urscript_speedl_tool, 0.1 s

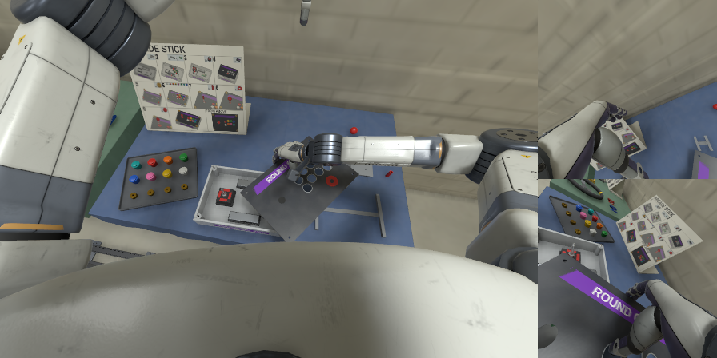R 60 583 351, -1 100 -1, -68 0 73, 82, tips 15 -1 125, 23 96 126, 6 96 125, -10 43 56, -22 42 51. L 65 186 509, 0 100 0, 5 0 -100, 96, tips 15 12 123, 21 -106 124, 4 -106 125, -13 -107 122, -28 -104 102. Base. Head -3 62. Camera 728, 0 88 47, 100 0 0

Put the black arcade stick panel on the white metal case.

speedl(in_tool([0.069, 0.078, -0.002, 0.01, 0.01, 0.70]), a=5) # right
rq_move(77) # right
set_thumb([0.000, 0.000, 0.000]) # right
set_index([0.000, 0.000, 0.000]) # right
set_middle([0.000, 0.000, 0.000]) # right
set_ring([0.000, 0.000, 0.000]) # right
set_little([0.000, 0.000, 0.000]) # right
speedl(in_tool([0.000, 0.000, 0.000, 0.00, 0.00, 0.00]), a=5) # left
rq_move(0) # left
set_thumb([0.000, 0.000, 0.000]) # left
set_index([0.000, 0.000, 0.000]) # left
set_middle([0.000, 0.000, 0.000]) # left
set_ring([0.000, 0.000, 0.000]) # left
set_little([0.000, 0.000, 0.000]) # left
set_base([0.000, 0.000, 0.00])
set_head([0.00, 0.00])
